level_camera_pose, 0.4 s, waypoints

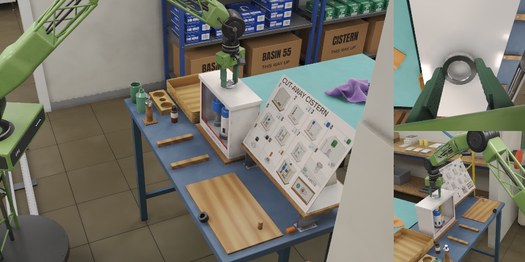R 126 861 1616, 1 100 0, -76 1 -65, 52. Base. Camera 1908, 0 56 83, 100 0 0
R532715654501600500424501435052 B500500500

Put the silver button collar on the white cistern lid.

R531716654501600500400501493042
